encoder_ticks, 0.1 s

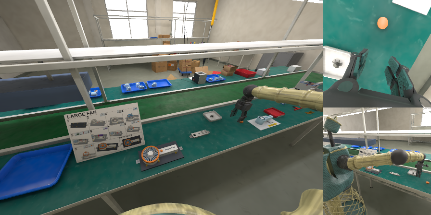R joints 142 70 20 85 -72 -72 -96, 675 -726 95, 0 0 -100, -99 -14 0, 56. Torso joints 543. Head -10 36. Camera 137 -17 658, 80 -14 -58, -18 -98 0
3660,2846,2270,3017,1231,1233,955,56,543,1931,2452

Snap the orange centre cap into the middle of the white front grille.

3611,2831,2290,2926,1260,1235,881,56,543,1932,2452
